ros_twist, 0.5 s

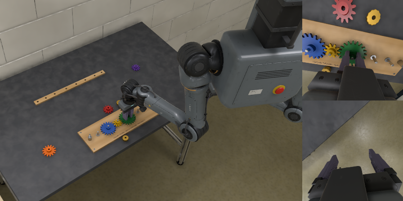R 242 -38 939, 0 0 -100, 0 -100 0, 94. L 264 408 874, 0 0 -100, 45 -89 0, 21. Base. Camera -843 716 2342, 61 -23 -76, -23 -97 11

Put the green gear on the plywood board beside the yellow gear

right_twist: {linear: {x: 0.000, y: 0.000, z: 0.000}, angular: {x: 0.00, y: 0.00, z: 0.00}}
right_gripper: {position: 0.094}
left_twist: {linear: {x: 0.000, y: 0.000, z: 0.000}, angular: {x: 0.00, y: 0.00, z: 0.01}}
left_gripper: {position: 0.035}
cmd_vel: {linear: {x: 0.000, y: 0.000}, angular: {z: 0.000}}
